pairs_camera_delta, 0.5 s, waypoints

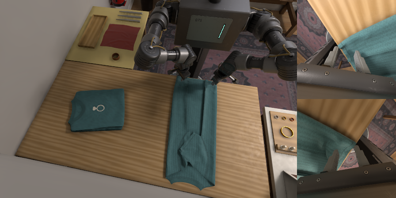R 218 -154 1148, 6 27 96, -52 -81 26, 43. L 452 -117 1122, 7 26 96, -79 60 -11, 43. Base. Camera 1016, -3 -46 -89

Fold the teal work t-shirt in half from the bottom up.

R: position x=-9 y=-7 z=+11 rotation rx=+0.4 ry=-8.0 rz=-35.0 | L: position x=+11 y=-4 z=+9 rotation rx=+5.1 ry=+9.0 rz=+34.2 | base forward=+0 left=+0 turn_left=+0.0
